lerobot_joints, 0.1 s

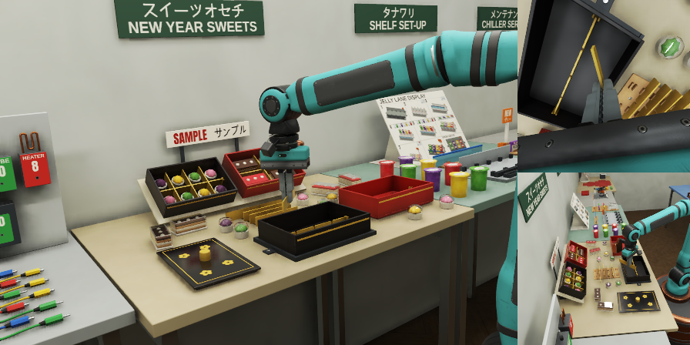R joints -42 -9 111 0 78 69, 433 336 942, 0 0 -100, 45 89 0, 2. Camera -618 602 1246, 96 -18 -22, -20 -98 -7
{"j1.pos": -42.1, "j2.pos": -8.9, "j3.pos": 110.5, "j4.pos": -0.3, "j5.pos": 78.2, "j6.pos": 69.0, "grip.pos": 2}

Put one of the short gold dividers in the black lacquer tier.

{"j1.pos": -45.5, "j2.pos": -12.5, "j3.pos": 114.2, "j4.pos": -0.1, "j5.pos": 78.1, "j6.pos": 47.9, "grip.pos": 0}
